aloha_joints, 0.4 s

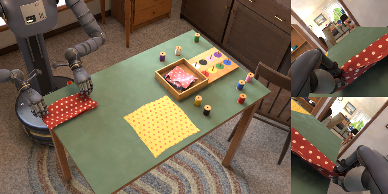R joints 44 54 -62 114 6 -51 68, 592 -207 38, 48 6 -87, 87 12 49, 0, tips 15 41 125, 25 49 125, 5 50 127, -12 47 122, -28 49 110. L joints 36 15 -52 105 -11 -69 51, 595 8 38, 48 -7 -87, -86 13 -49, 0, tips 15 -42 125, 23 -51 126, 3 -49 126, -12 -47 122, -28 -49 110. Torso joints 640. Base. Camera 1648 -442 1310, -51 42 -75, 59 80 4
[0.623, 0.269, -0.910, 1.831, -0.184, -1.204, 0.898, 0.00, 0.015, -0.042, 0.125, 0.023, -0.051, 0.126, 0.003, -0.049, 0.126, -0.012, -0.047, 0.122, -0.028, -0.049, 0.110, 0.773, 0.950, -1.079, 1.992, 0.099, -0.884, 1.180, 0.00, 0.015, 0.041, 0.125, 0.025, 0.049, 0.125, 0.005, 0.050, 0.127, -0.012, 0.047, 0.122, -0.028, 0.049, 0.110, 0.640, 0.000, 0.000, 0.000]

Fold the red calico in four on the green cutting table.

[0.582, 0.281, -0.916, 1.875, -0.196, -1.227, 0.906, 0.00, 0.018, -0.066, 0.115, 0.019, -0.036, 0.120, 0.004, -0.042, 0.122, -0.012, -0.047, 0.122, -0.028, -0.049, 0.110, 0.731, 0.973, -1.077, 2.039, 0.072, -0.903, 1.204, 0.00, 0.017, 0.064, 0.115, 0.020, 0.037, 0.120, 0.005, 0.041, 0.122, -0.012, 0.047, 0.122, -0.028, 0.049, 0.110, 0.640, 0.000, 0.000, 0.000]
